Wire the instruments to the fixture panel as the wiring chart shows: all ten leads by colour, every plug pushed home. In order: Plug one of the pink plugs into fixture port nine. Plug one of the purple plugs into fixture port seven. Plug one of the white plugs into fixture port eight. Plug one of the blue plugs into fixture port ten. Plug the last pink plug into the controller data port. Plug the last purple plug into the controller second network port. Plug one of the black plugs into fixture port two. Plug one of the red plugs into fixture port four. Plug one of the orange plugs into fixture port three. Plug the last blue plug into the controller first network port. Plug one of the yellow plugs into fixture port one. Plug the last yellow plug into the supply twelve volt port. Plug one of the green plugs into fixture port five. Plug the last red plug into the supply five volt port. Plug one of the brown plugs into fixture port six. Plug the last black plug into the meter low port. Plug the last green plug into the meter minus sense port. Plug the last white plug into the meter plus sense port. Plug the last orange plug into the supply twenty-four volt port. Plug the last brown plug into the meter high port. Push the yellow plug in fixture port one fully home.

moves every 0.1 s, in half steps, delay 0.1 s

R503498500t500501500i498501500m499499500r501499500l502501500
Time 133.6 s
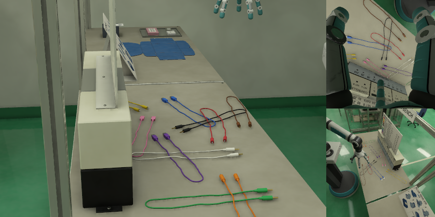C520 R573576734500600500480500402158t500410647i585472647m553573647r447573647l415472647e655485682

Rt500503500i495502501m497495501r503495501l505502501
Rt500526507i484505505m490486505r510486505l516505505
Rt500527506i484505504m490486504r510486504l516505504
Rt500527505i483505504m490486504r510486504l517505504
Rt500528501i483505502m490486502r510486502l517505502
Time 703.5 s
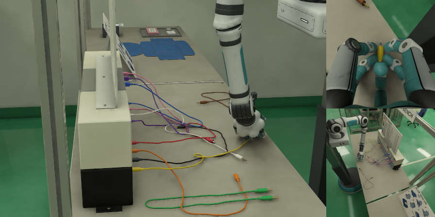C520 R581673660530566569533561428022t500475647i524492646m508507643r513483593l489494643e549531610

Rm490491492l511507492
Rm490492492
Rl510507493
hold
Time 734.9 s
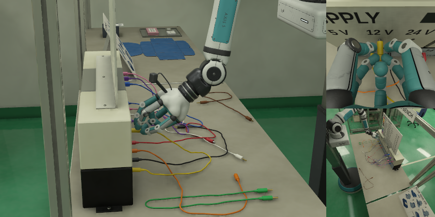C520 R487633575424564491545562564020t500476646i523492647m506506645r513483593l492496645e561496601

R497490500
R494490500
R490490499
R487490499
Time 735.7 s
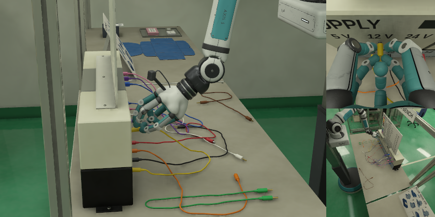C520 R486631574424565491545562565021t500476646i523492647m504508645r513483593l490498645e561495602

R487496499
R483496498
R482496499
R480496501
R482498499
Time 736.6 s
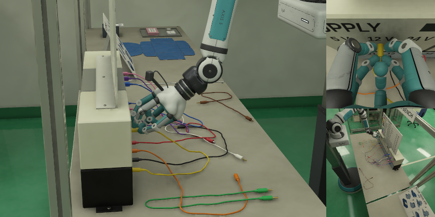C520 R484631574424565491545562565021t500476646i523492647m504508645r513483593l490498645e560495602

R496498502
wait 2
Rm504506501l493498501
hold
Rm504506500l493498500
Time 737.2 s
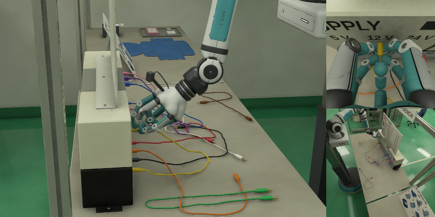C520 R484631574424564491545562564022t500476646i523492647m506509645r513483593l488497645e560496602

Rm505505500l493497500
Rm505505500l493497500
Rm504504501l496498501
Rm501502501l499499501
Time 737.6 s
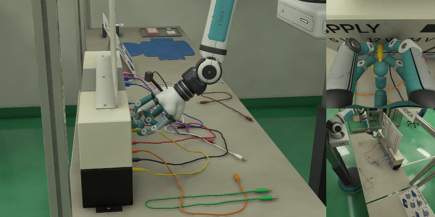C520 R484632574424564491545562564027t500476646i523492647m511516645r513483593l480494645e560496602

Rm500500501l501500501
Rm500500501
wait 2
R506492503
R511486502
R521476503
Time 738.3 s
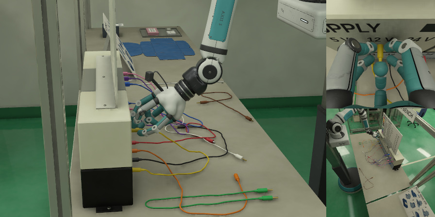C520 R484631574424564491545562564029t500476646i523492647m512517646r513483593l480494646e560495602

R534470507501500499500
R547468511501508499500
R559472513500516497500
R567482519500528497500
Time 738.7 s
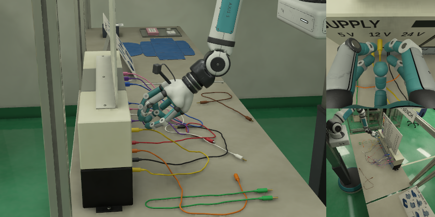C520 R492625576424565494548562563029t500476646i523492647m512517646r513483593l480494646e566487600

R569494523500540500500
R570506527500550500500
R569512529501558499500
R566514531501560499500
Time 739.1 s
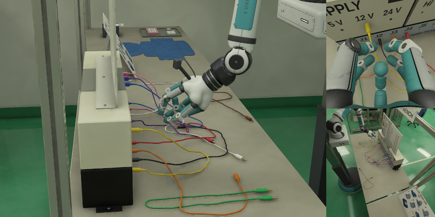C520 R507624581426566517565561545029t500476646i523492647m512517646r513483593l480494646e574486592

R566514531501560499500
R562514530501560501500
R559514530501560501500
R558516532501560499500
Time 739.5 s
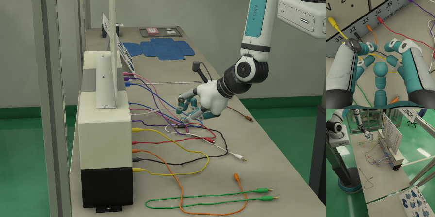C520 R521628588440565547578562513029t500476646i523492647m512517646r513483593l480494646e578491586

R553514531500560497500
R551514531500560500500
R546514532500562500500
R542516531501560499500
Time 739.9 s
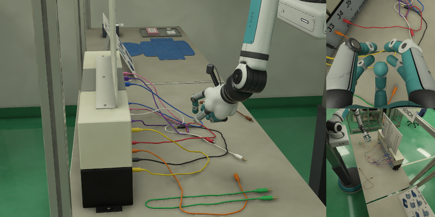C520 R533631595466565568576562478029t500476646i523492647m512517646r513483593l480494646e577496585

R539514531501560499500
R535514533500560500500
R532514533499560499500
R528514532499560499500
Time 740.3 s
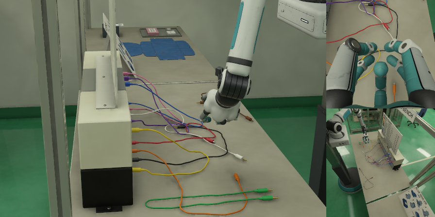C520 R541634601495565576562562451029t500475646i523492647m512517646r513483593l480494646e572501587

R525514532500558500500
R524514533500558500500
R520512532500560500500
R518512533500560500500
